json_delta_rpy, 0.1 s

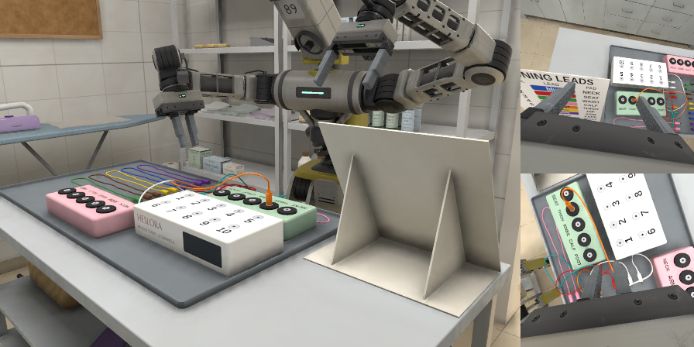R 538 -100 189, 10 37 -92, 97 -26 0, 21. L 503 283 339, 60 -16 -79, -25 -97 0, 110. Base. Camera 1294 659 388, -78 -57 -26, -58 81 -2

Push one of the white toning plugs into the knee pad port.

{"right": {"position": {"x": 7.4, "y": -19.2, "z": -5.9}, "rotation": {"roll": -4.5, "pitch": 1.2, "yaw": 0.9}}}
